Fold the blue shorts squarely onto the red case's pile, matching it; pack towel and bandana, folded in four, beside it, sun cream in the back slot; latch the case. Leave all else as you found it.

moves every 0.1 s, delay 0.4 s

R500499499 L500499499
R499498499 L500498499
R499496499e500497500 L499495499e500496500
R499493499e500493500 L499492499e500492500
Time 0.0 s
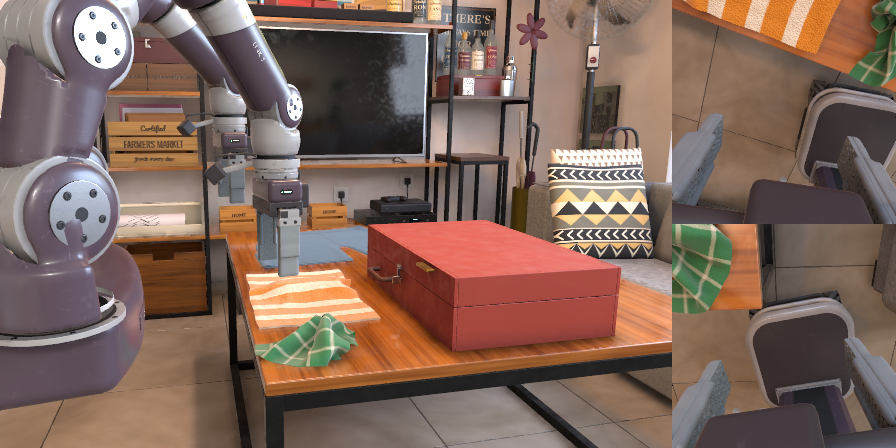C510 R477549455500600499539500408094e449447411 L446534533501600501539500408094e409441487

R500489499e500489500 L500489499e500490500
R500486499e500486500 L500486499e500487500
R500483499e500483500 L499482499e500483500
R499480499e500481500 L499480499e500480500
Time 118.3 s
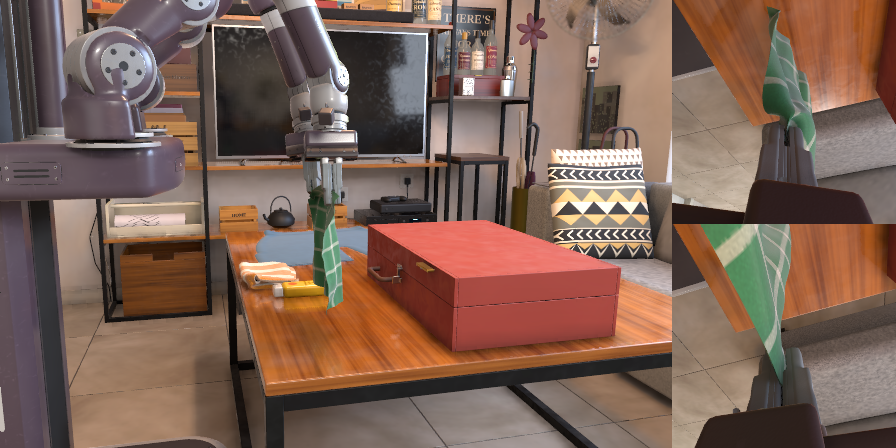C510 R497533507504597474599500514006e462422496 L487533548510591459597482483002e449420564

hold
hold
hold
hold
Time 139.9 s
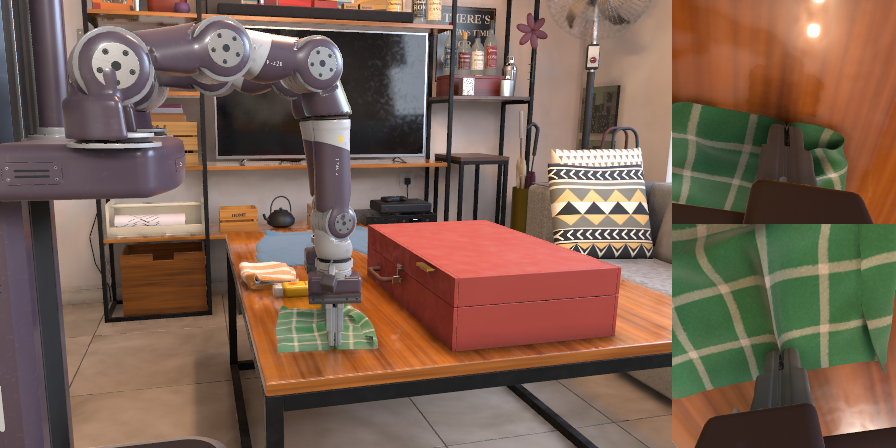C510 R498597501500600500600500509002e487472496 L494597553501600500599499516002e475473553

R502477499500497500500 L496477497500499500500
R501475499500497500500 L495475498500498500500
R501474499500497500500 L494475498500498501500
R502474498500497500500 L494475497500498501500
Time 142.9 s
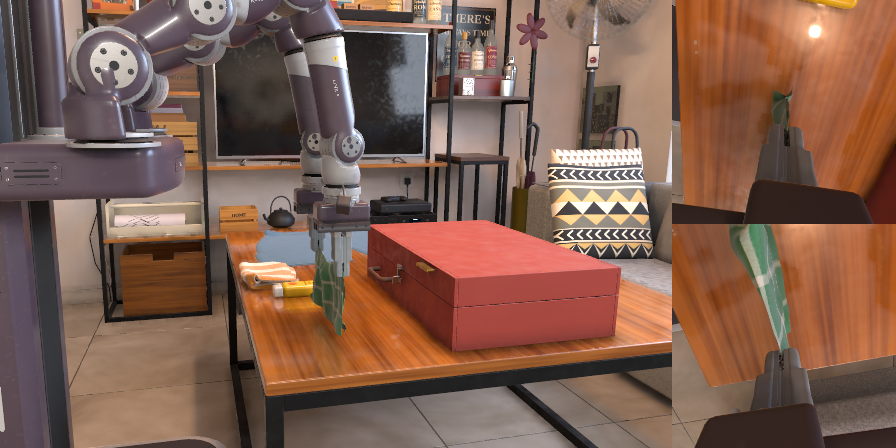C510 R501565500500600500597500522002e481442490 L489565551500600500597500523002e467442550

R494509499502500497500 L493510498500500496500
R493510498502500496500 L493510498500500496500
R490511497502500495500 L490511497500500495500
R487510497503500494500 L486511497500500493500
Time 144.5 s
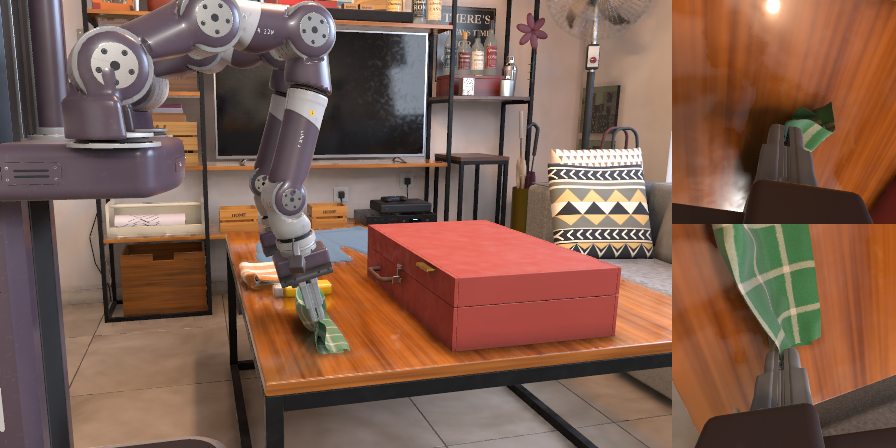C510 R489584496525596513594473521002e484461494 L477584547528596499593473523002e472461547

R485509497504499494500 L485510496499500493500
R486509497504499494500 L485509497499500493500
R485509496505500494500e484522494 L486509497499501492500e485523497
R485509496505500494500e481520492 L486509497499501492500e482522497
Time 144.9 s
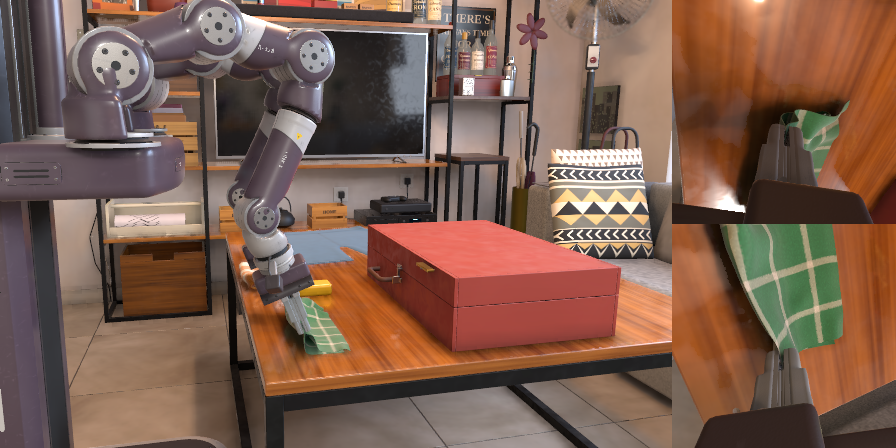C510 R483589495533593518591464519002e483471496 L471589545538593498590464523002e472471545

R487507496504500496500 L486506497499500494500
R489505497503500497500 L489504497499500496500
R491504498502500497500 L491504497499500496500
R491503498502500497500 L492504498499500496500
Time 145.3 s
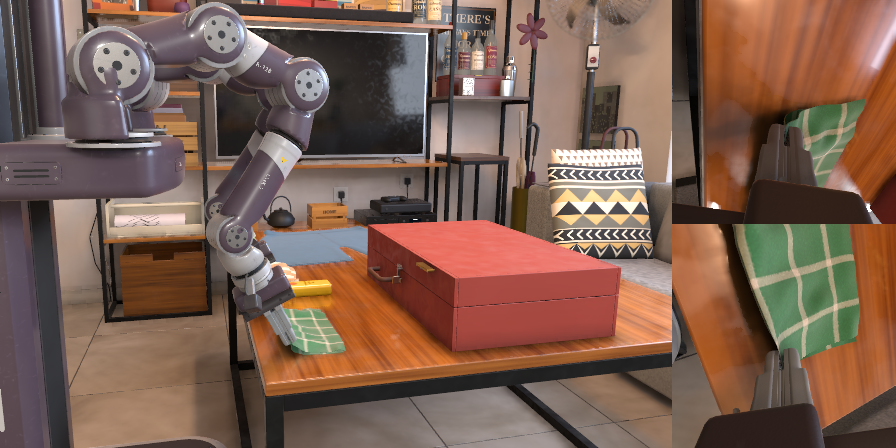C510 R477594493541588524588455516002e479482496 L465594544548588496586454524002e469482543

R494501498502500498500 L494501499499500497500
hold
L499500500
R499500500
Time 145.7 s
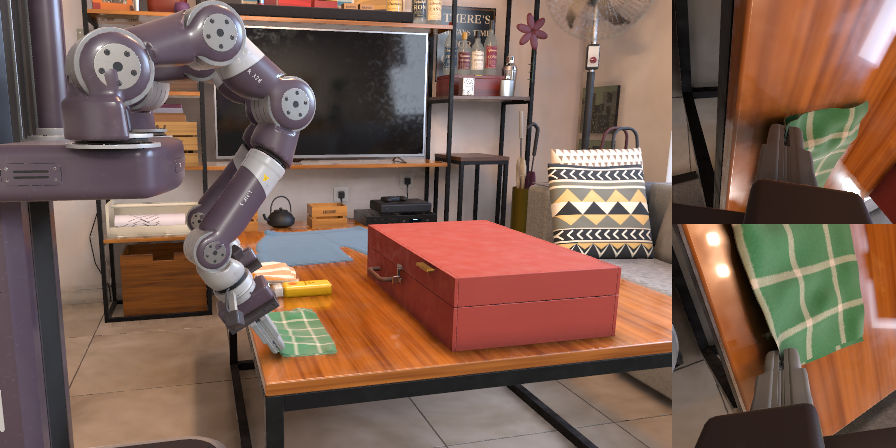C510 R472597492546584528585449514002e475489495 L460596543554584495582448524002e465490541

hold
hold
R500497500500500500510 L500498500500500500510
R500496500500500500522 L500496500500500500522
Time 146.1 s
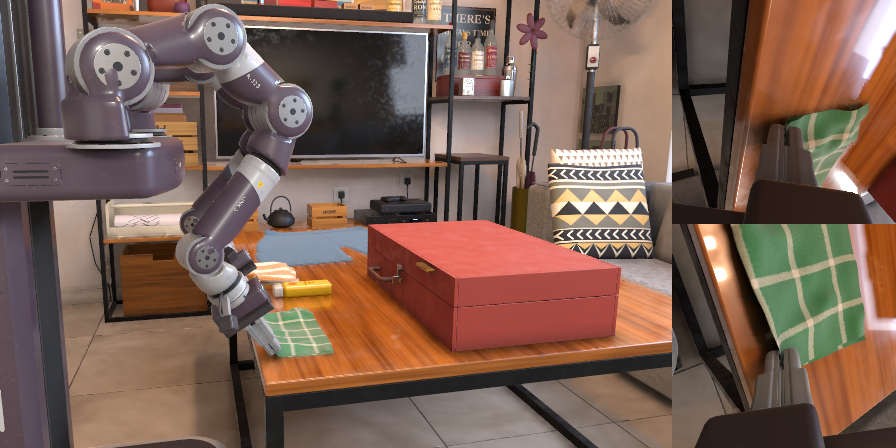C510 R471597492547583530584447513002e474491495 L459597543556583494581447525002e464493541

R499496500 L499496500
R499496500 L498496499
R497493499499500501500 L497493499500500502500
R495490498498499503500 L495490499500500504500
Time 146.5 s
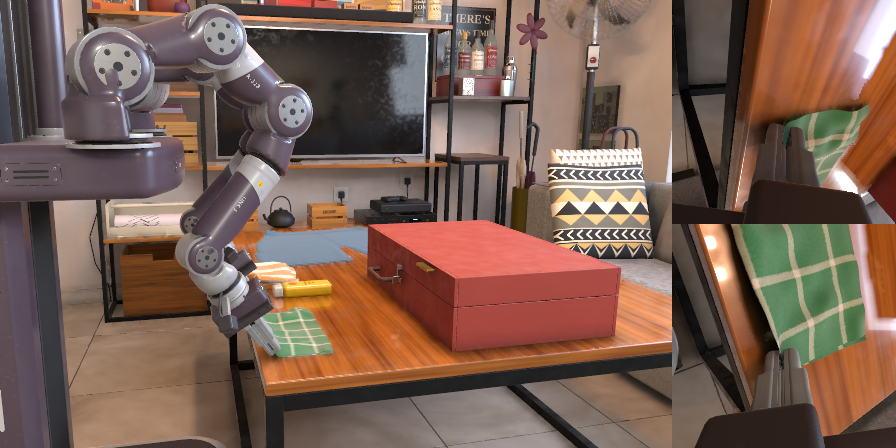C510 R471597492547583530584447513012e474491495 L459597543556583494581447525012e464492541

R494489498498499504500 L494489498500500504500
R494490499498500504503 L494489498500501504503
R494490499498500504500 L494490498500501505500
R495489499498501504504 L495489499501501505504
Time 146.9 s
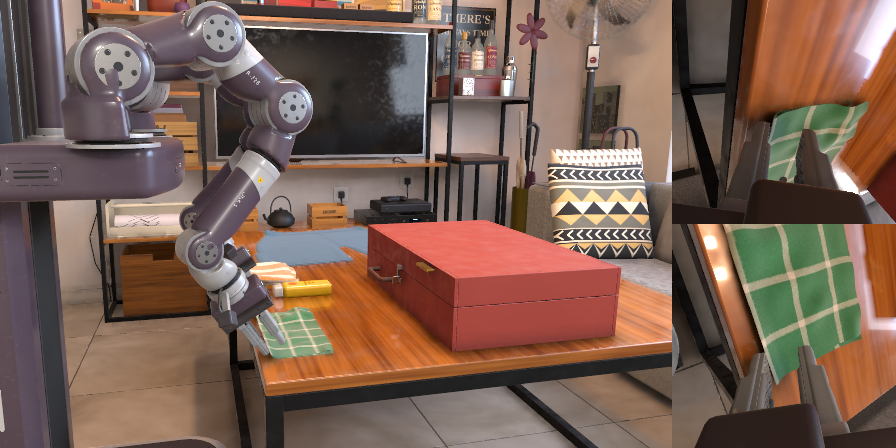C510 R470595492547584529584448514024e474489495 L458595542555583494582448525024e464490541

R501485501498504506500 L501487503502506506500
R508481503497508508505 L508484507503511508505
R511480504497509509500 L511483510504514508500
R511479504497509509505 L511482510505515508505
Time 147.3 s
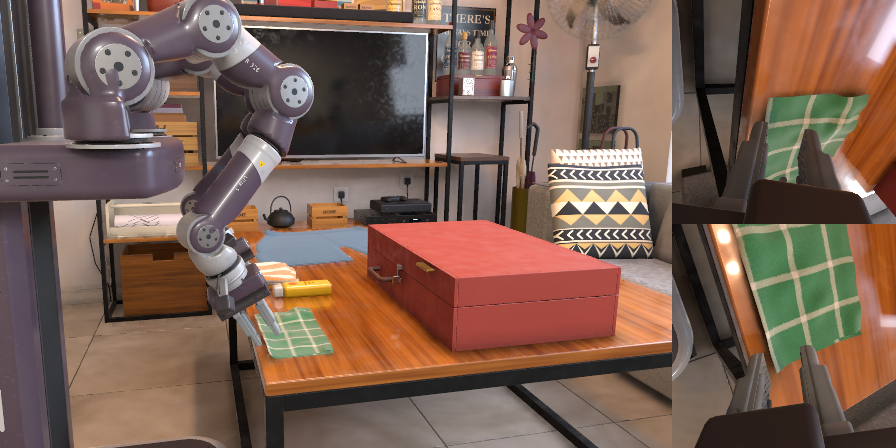C510 R468590491541587527587454516027e475483496 L456590542549587494585454524027e465483540

R511479503497510509500 L511482510505514508500
R511479503497510509504 L510482510505514509505
R511479504496510509500 L511482511505514509500
R511479504496510509505 L511482511504515508504
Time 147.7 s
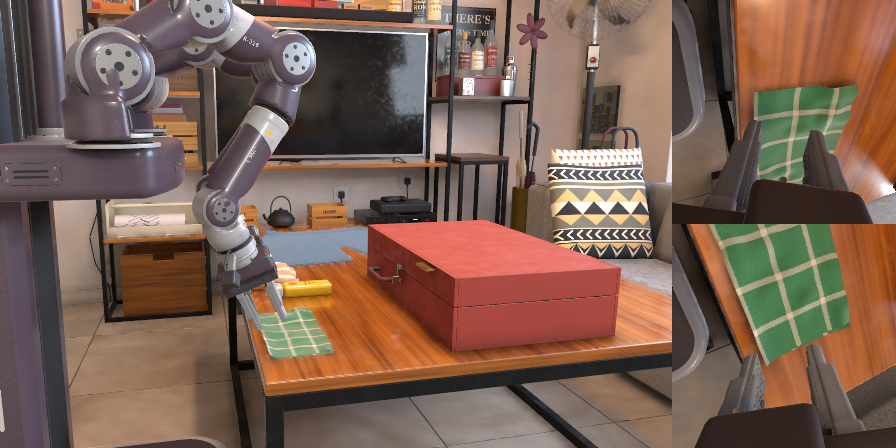C510 R470583492533592520593464509036e476468497 L458584544539592492592462509036e467470548

R511479504497509509500 L511482511504514508500
R511478504497509508505 L511482510505514508505
R511478504497510508500 L511481510505514508500
R511479504497510509505 L510482511505514508505
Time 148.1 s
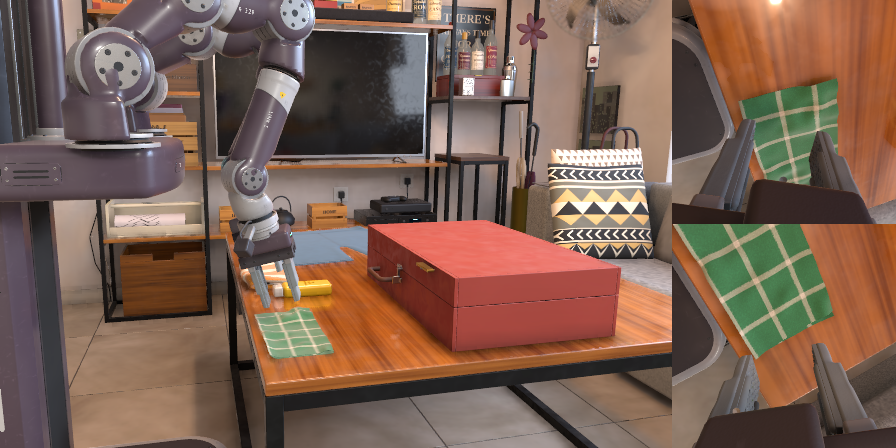C510 R475574493523597511597477496045e475451496 L463576549525597492596474486046e466454555

R510482503497508508500 L509485510504512507500
R508484504498506506500 L508487507503510506500
R506487504499506505503 L508488507503509506500
R503490506498510504500 L509494511503511504500
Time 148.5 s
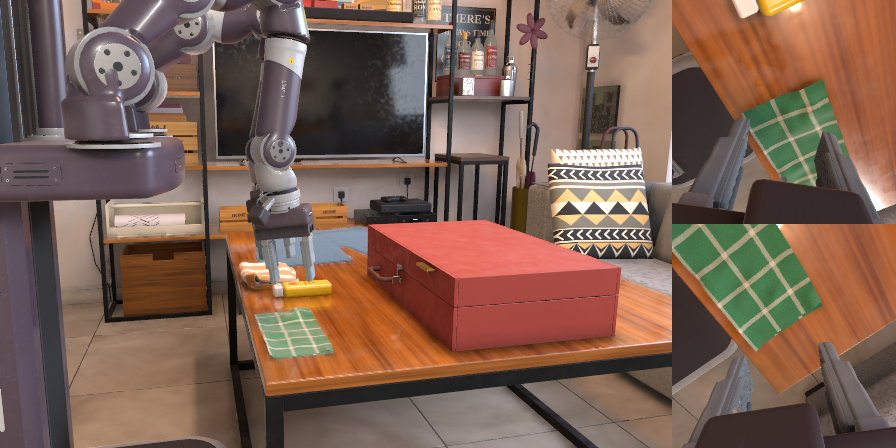C510 R480564495511599505598489482055e472438493 L468568554512599495592487464055e463442557

R500493510497514503504e500496510 L510503516501515501505e502501504
R498494512497516502500 L510507519500517500500
R497495513497517502503 L510506519499517500500
R497495513498517502500 L511506519499517500500
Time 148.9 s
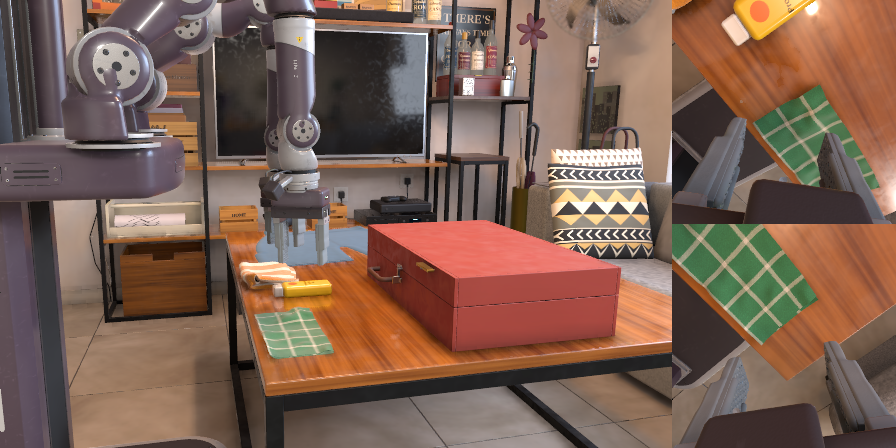C510 R484557497501600501596499472063e472431490 L472562558502600499586498449060e462436557

R498494513498517502503 L512506519500517499504
R498493513498517502500 L510507518500517499500
R498493513498517502504 L510506519500517500503
R498494513498517502500 L510506519501517500500
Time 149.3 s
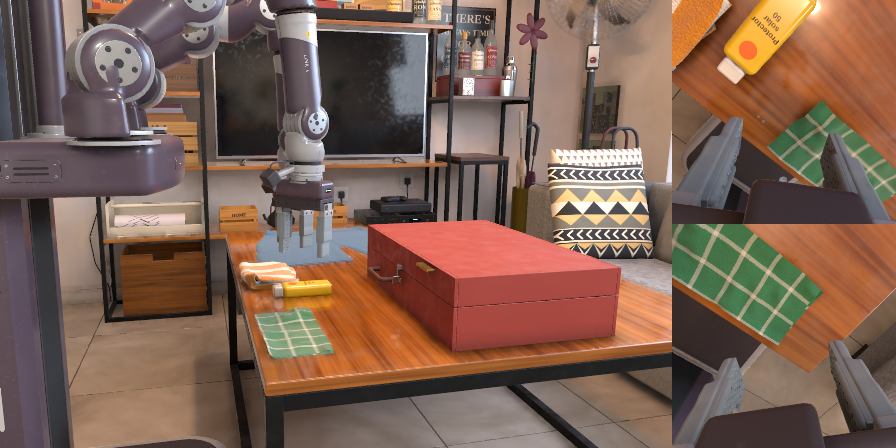C510 R483555501497600497587501450070e471430494 L476565565500600500571500430065e464439563

R498494513498517502503 L511506519501517499500
R498494513498517502500 L511507518500517499500
R498494512498516502500 L510506518500517500500
R499496508499511502500 L506503512501511500500
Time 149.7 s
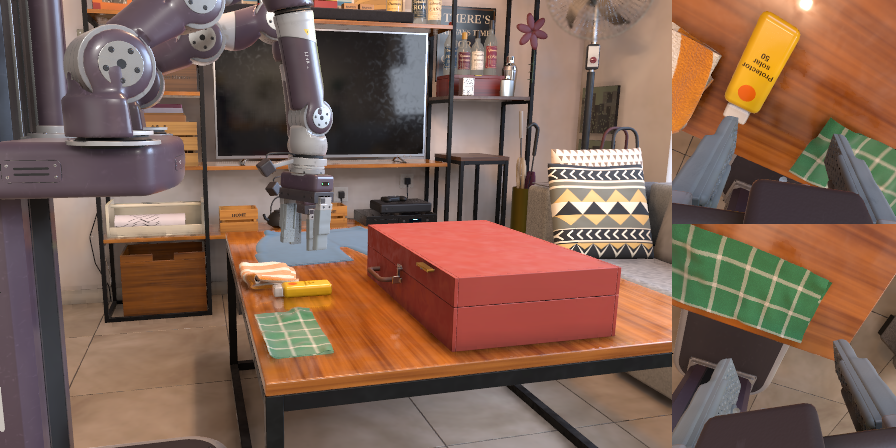C510 R483552507493600495571501429077e468429497 L481568574500600500550500414072e465443570

R499498503 L502501504501504500503
L500499500
hold
hold
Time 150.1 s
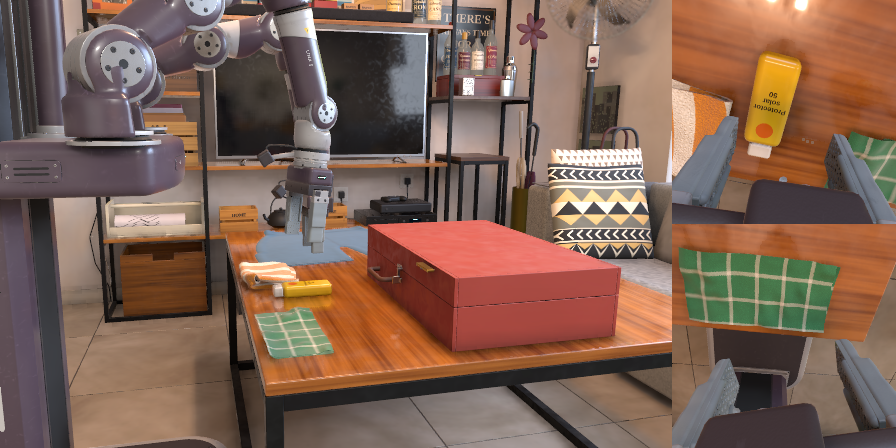C510 R482549514488599493548500412080e467429500 L487571583500600500524500403072e465448576

hold
L500510500500499499497
L499520501500499499495
L499524502500499500500
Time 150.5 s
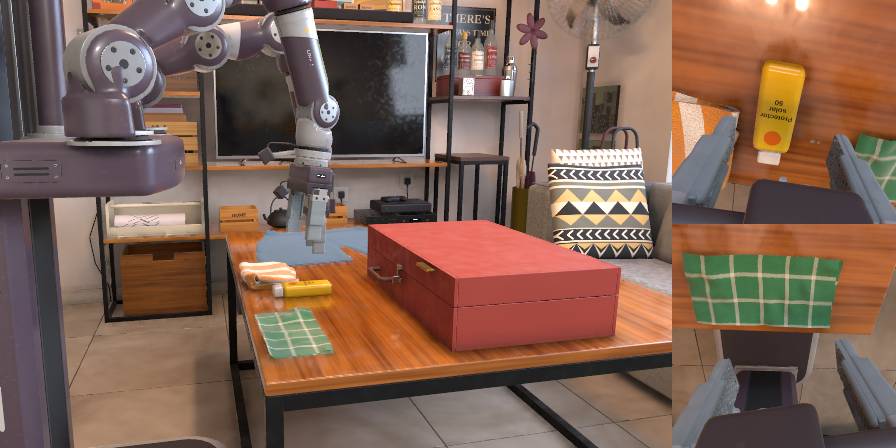C510 R482549514487599493547500412080e467429500 L487571583500600500523500403075e465448576

L499523502
L499523502500499500500
L499523502
L499522501
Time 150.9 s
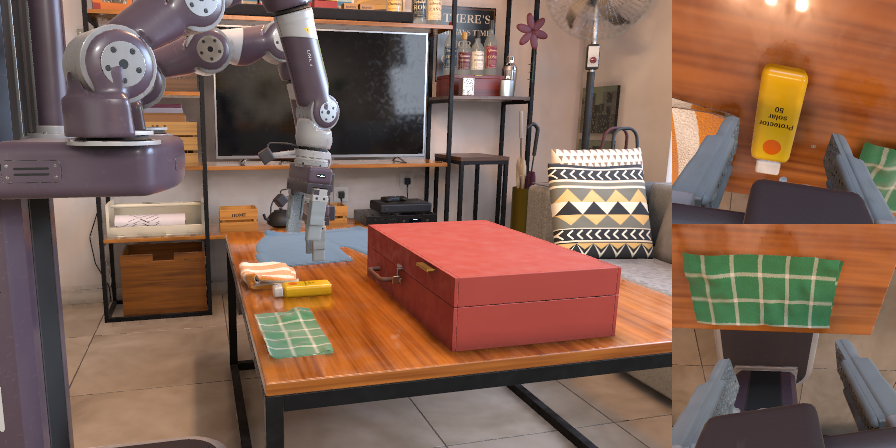C510 R482549514487599494547500412080e467430500 L487577584500600500524500403070e467452576

L499521500500500499497
L499521499
L499519499
L500511499
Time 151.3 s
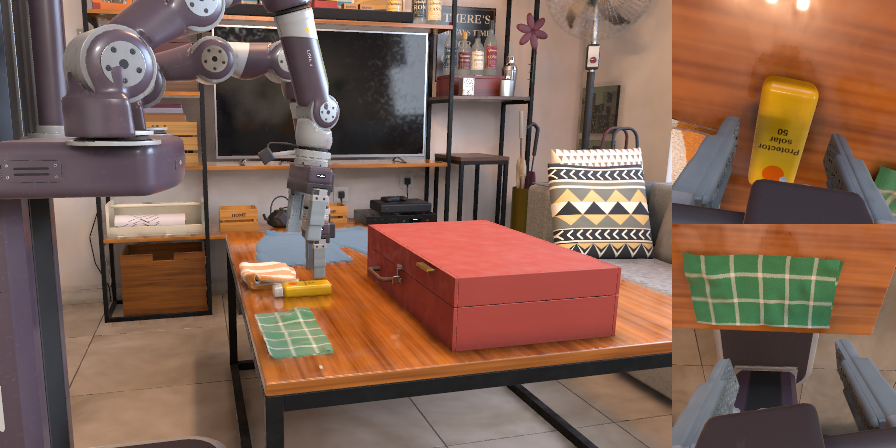C510 R482549514487599494547500412080e467429500 L487588585500600500525500403070e469463578

hold
hold
L499498500501500500475
hold
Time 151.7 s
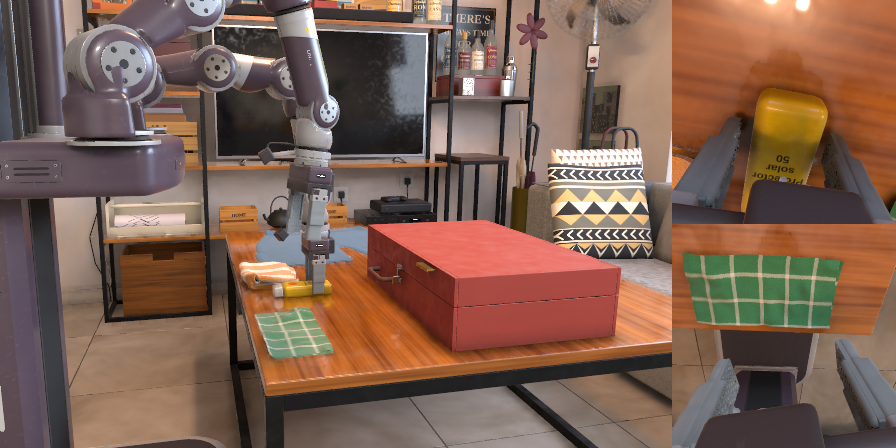C510 R482549514487599494547500412080e467429500 L487597585500600500525500403067e469472579

hold
hold
hold
L500499499500500500490
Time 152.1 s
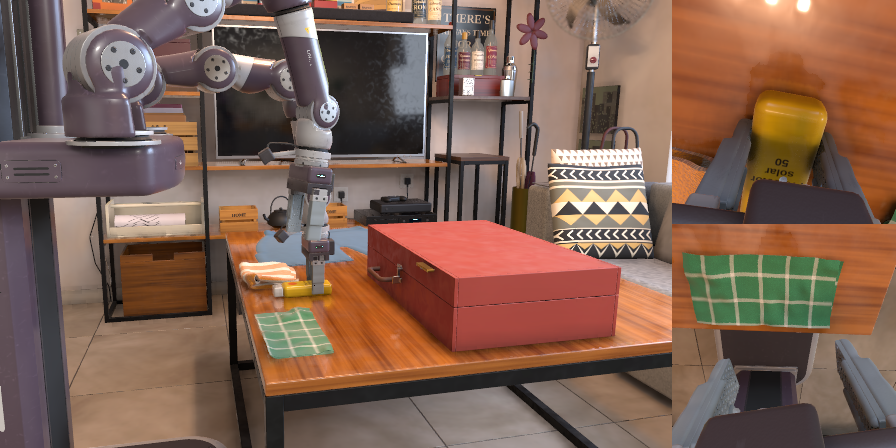C510 R482549514487599494547500412080e467429500 L487597585501600501525500403049e470473579

hold
hold
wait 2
L495497497
L491495494
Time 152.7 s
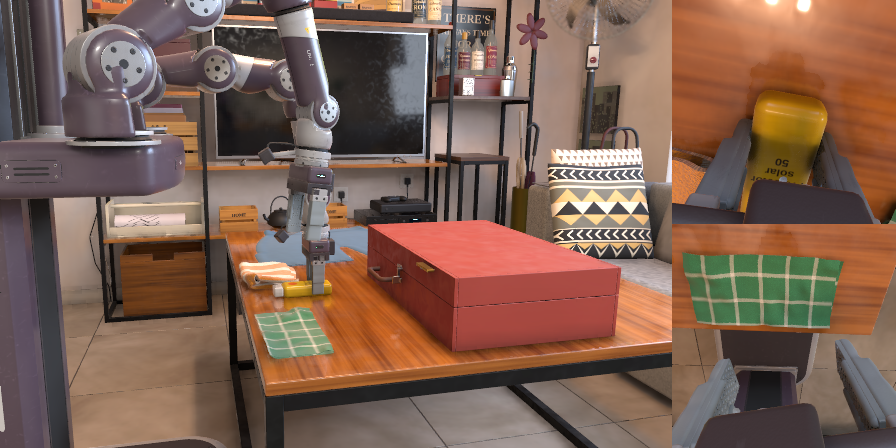C510 R482549514487599494547500412080e467429500 L487597585500600500525500403049e470473579

L488495492
L485497491
L483498491500501500500
L484498491
L483498490500501501500
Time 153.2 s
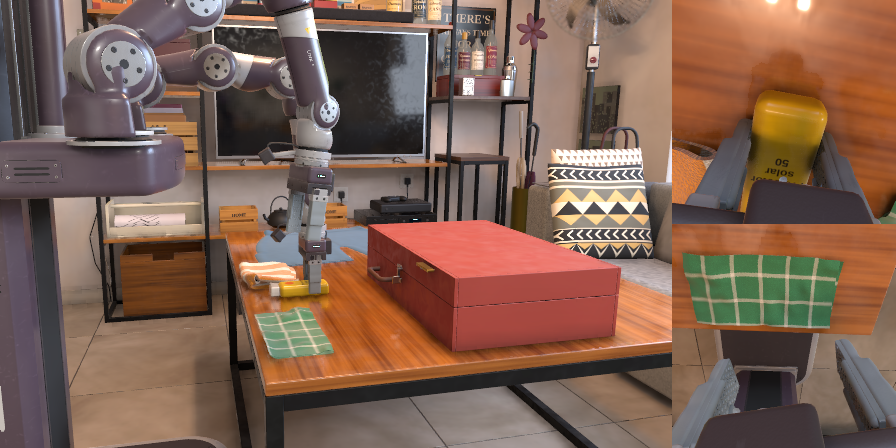C510 R482549514487599493547500412080e467430500 L484597584501600501525500403049e470472578

L484499491500501501500
L486501493
L490504495500500500510
L494502497500500500504
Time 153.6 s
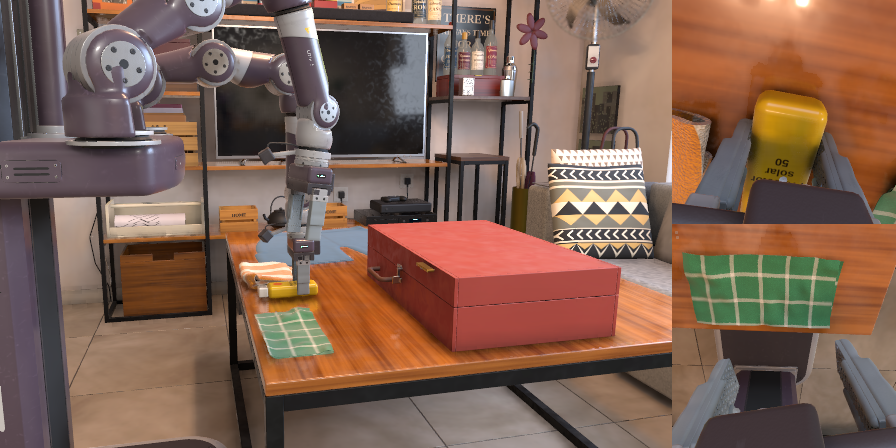C510 R482549514487599493547500412080e467429500 L477596580501600500524500403049e469470577

L498500499500500500512
hold
hold
hold
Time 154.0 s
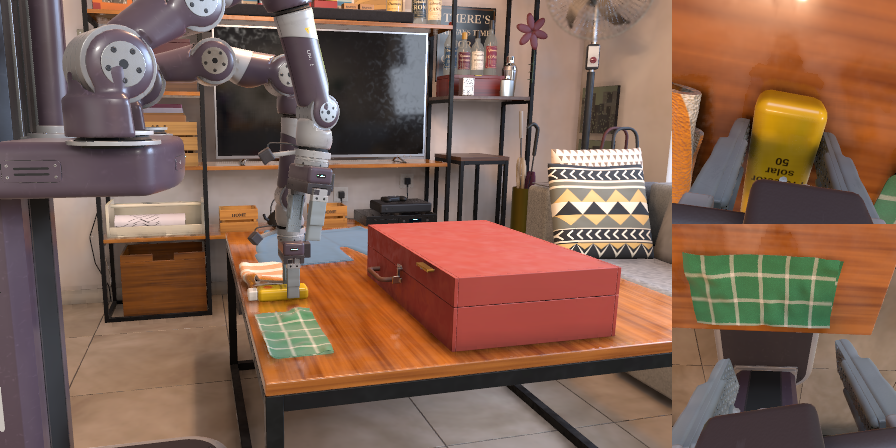C510 R482549514487599494547500412080e467430500 L472598577501600500523500403059e469471576

L499497499
L500490499
L501483499
L501479499
L500479499
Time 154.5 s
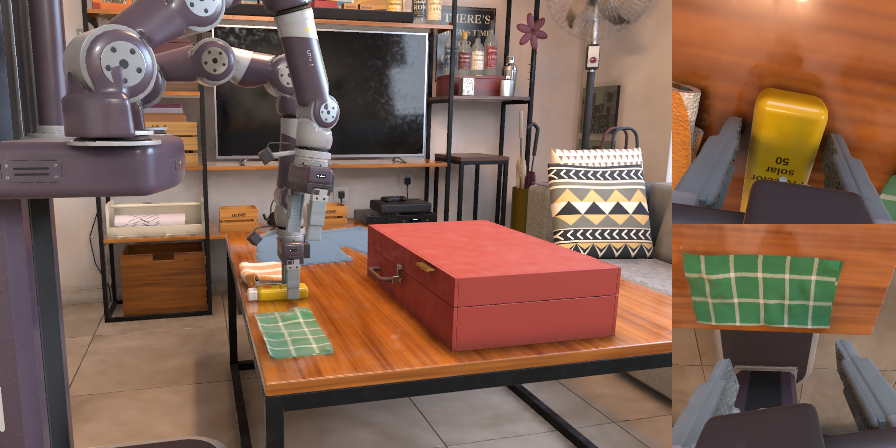C510 R482549514487599494547500412080e467430500 L472598577501600500523500403066e469471576

L501479499
L501481499
L500488499
hold
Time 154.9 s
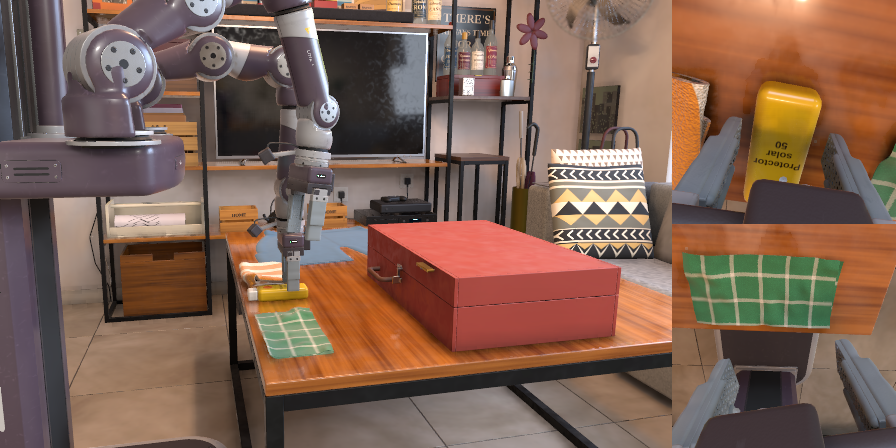C510 R482549514487599493547500412080e467430500 L473591577501600500523500403066e469465576

hold
hold
hold
hold
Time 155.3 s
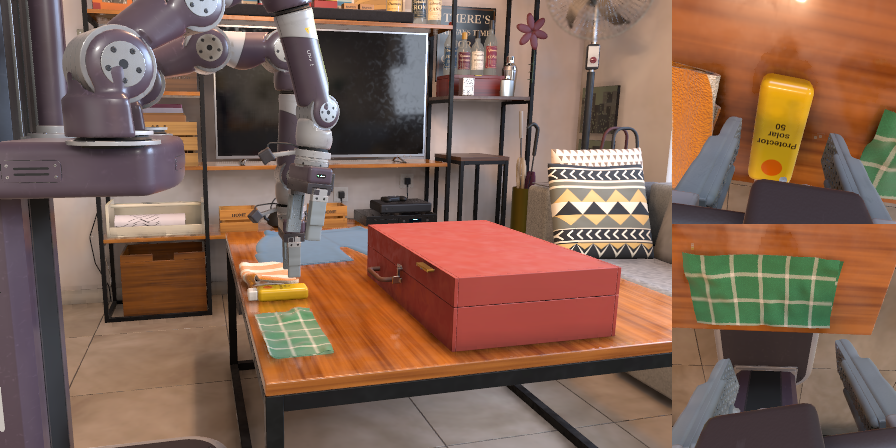C510 R482549514487599494547500412080e467430500 L473584577501600500523500403066e467458575

L500498499
hold
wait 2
R512500501501498497500 L509497497500500500494
R525501502503496495500 L518494495500500500489
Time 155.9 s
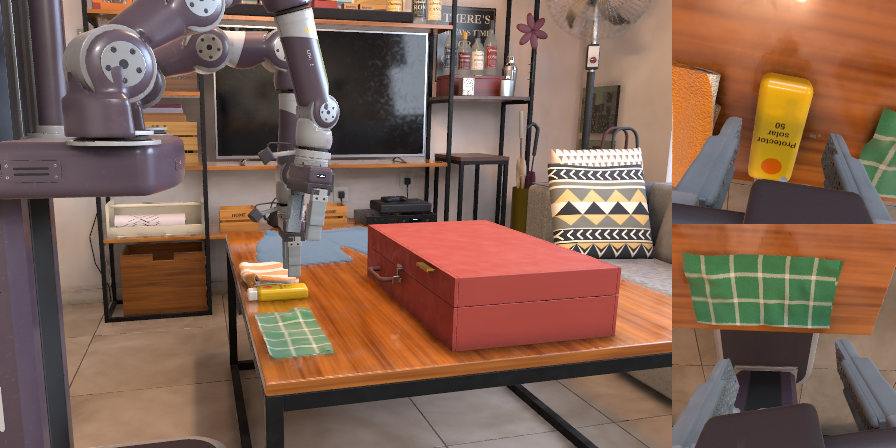C510 R482549514487599494547500412080e467430500 L473584577500600500523500403066e467457575

R530502502503495495500e505503497 L520493494500499500500e508496491
R530501502503495495500 L520494494500499500495e507498491
R530501503504496495500 L520494493e505499490
R529501503504496493500 L520494494501499499500e503499491
R525502503505499490500 L521495495502500494500e502499492
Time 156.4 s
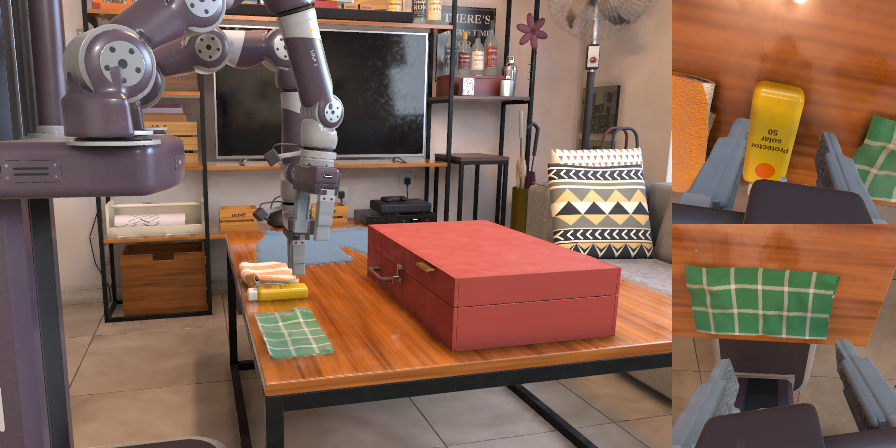C510 R488550515491599495549500413080e468430499 L477583576500600500523500403055e468457573

R521503503506503487503 L521497497503500488496e501500495
R518503503507505485500 L521498498503500485500e501501496
R518502503508505485500 L520498498504500486500e503502495
R515501504507504488500 L517498499504501488500
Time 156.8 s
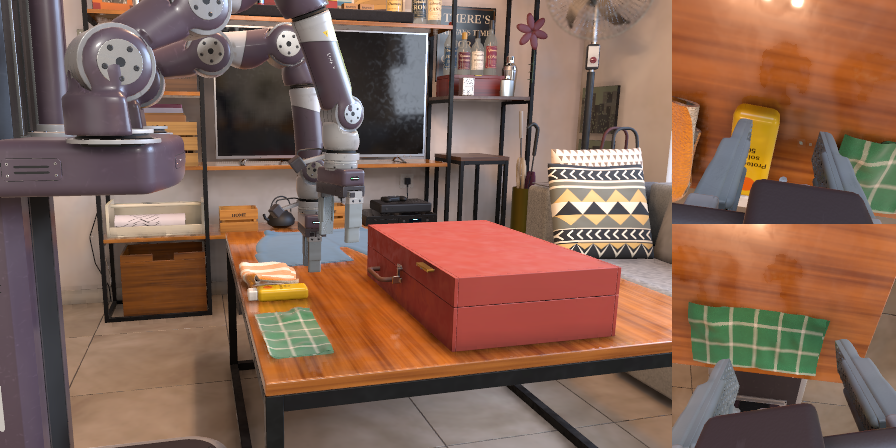C510 R501551516499600500555500417080e472433497 L486580573501600501524500403050e470455569

R511501504506503491500 L514498499503501490500
R509501503505503491500e482516488 L512498499502500491497e502502498
R509502501505503490503 L513497498502500491500
R512503501506504489500 L516498498503500489500
